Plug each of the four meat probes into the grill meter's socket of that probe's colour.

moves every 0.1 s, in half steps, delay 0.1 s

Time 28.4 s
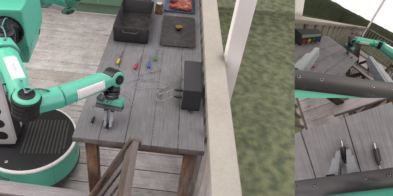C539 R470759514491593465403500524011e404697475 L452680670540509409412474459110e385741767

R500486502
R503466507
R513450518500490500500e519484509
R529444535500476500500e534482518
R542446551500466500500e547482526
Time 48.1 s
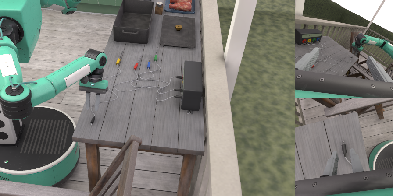C539 R454744524494593464402500517027e398691472 L451680670540509409412474459110e385741767

hold
R498522498
R501546494
R501554494502500500500
R501548496
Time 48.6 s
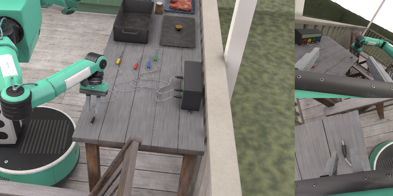C539 R454749523494593464402500518027e398692472 L451680670540509409412474459110e385741767

R498540498
R498532500
R498516502
R498504502
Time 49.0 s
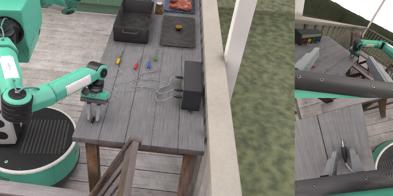C539 R454758522494593465402500517027e398695472 L452680670540509409412474459110e385741767

hold
hold
R498498500500500500473
hold
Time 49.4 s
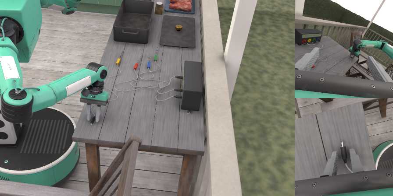C539 R454759522494593465402500517027e398695472 L451680670540509409412474459110e385741767

hold
hold
R500494502
R503476505
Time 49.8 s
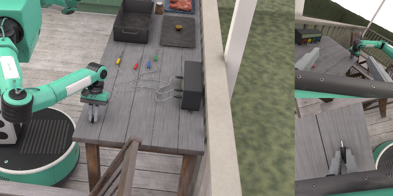C539 R454759522494593465402500517011e398695472 L452680670540509409412474459110e385741767

R511456508500496500500e515482506
R531444521500482500500
R549442536500468500500
R563450547500462500500
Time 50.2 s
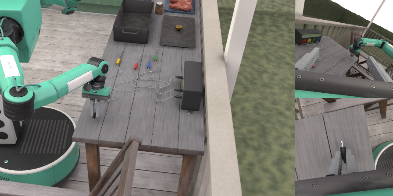C539 R457751524496594465401500512011e401692473 L451680670540509409412474459110e385741767

R569460550500460500500
R571474552500460498500
R574484556500460498500
R574492556500462498500
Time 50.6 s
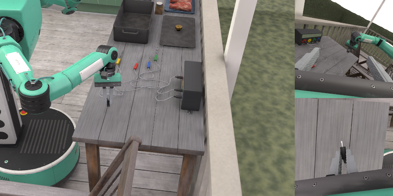C539 R472743535505594465401499483011e413690480 L452680670540509409412474459110e385741767

R576496557500462498500
R574498556500462498500
R574498556500460498500
R574500556500460498500e549490548
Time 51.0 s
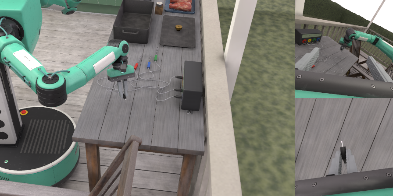C539 R488742547515593468410500457011e425690490 L452680670540509409412474459110e385741767

R574500556500460498500e547490550
R574498558500460500500e544496552
R574498558502462500500
R576498559502462498500
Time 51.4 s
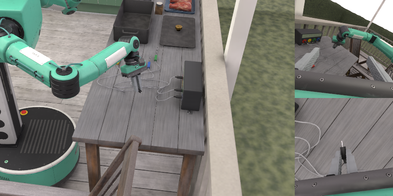C539 R504742559524593473426499432011e435689500 L452680670540509409412474459110e385741768

R574498558502460498500
R572498558500460498500
R574500556500462498500
R576504555500462498500
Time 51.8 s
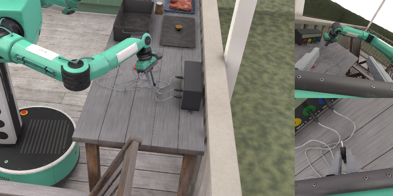C539 R520742571530594481449499414011e443689512 L452680670540509409412474459110e385741768

R575510549502462498500
R571520536502464498500
R565526523502466498500
R551528510500474498500
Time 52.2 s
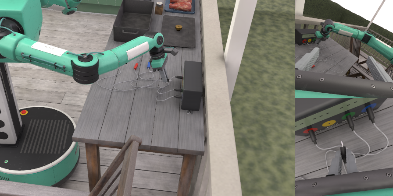C539 R537745582534594491474500403011e449691524 L452680670540509409412474459110e385741768

R534524501500482498500
R516514499500490498500
hold
hold
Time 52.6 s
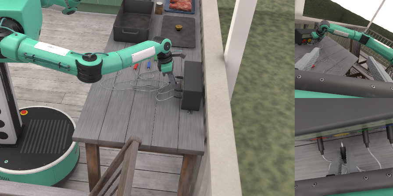C539 R545750583535593496489500401011e451694530 L452680670540509409412474459110e385741768

hold
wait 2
R497498495
hold
hold
